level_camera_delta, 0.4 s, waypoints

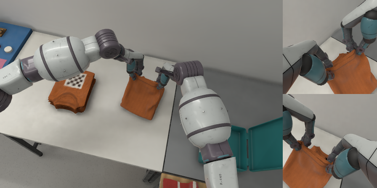R 144 830 498, -27 95 -15, 16 20 97, 0, tips 22 52 152, 30 71 155, 6 65 153. L 29 827 543, 10 95 -29, -62 -16 -77, 0, tips 22 -50 153, 31 -69 155, 6 -68 154. Base. Camera 986, 6 88 47, 100 -7 0

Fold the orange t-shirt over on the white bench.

R517534536493498501500t502522491i499482493m500495497 L516534537497501503501t502478491i499516493m500507497 B500500500
